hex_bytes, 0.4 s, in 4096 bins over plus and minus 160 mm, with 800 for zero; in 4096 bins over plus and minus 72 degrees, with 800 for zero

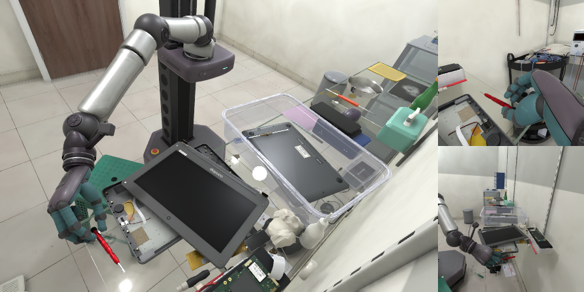R -195 485 224, 56 66 -51, -39 -33 -86, 15, tips 16 32 124, 23 62 125, 6 62 125, -10 40 67, -21 39 60. Camera 503, 8 70 71, 99 -12 0

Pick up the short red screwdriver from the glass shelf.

7E87F4805800800800D0A7DE7E380A800800800800800800800800800800800800
